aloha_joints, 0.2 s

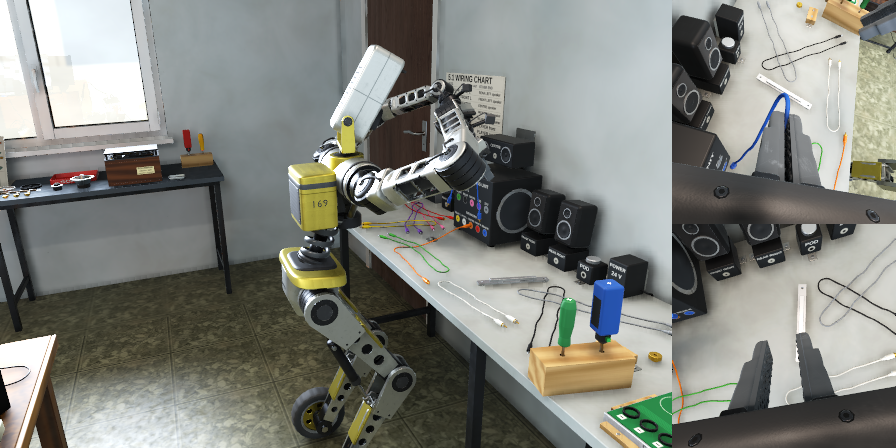R joints 142 63 -100 131 -81 89 67, 373 -222 338, 57 0 -82, 0 -100 0, 23. L joints 117 38 -89 88 -44 64 -30, 465 27 397, 10 -76 -65, -99 -13 0, 2. Torso joints 328. Base. Camera -417 -1466 698, 26 91 -33, 96 -29 -4
[2.044, 0.671, -1.547, 1.541, -0.774, 1.125, -0.531, 0.02, 2.470, 1.108, -1.744, 2.294, -1.415, 1.553, 1.177, 0.21, 0.328, 0.000, 0.000, 0.000]

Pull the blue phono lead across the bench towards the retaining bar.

[2.044, 0.672, -1.547, 1.543, -0.775, 1.123, -0.530, 0.00, 2.470, 1.106, -1.744, 2.294, -1.415, 1.554, 1.178, 0.21, 0.328, 0.000, 0.000, -0.087]
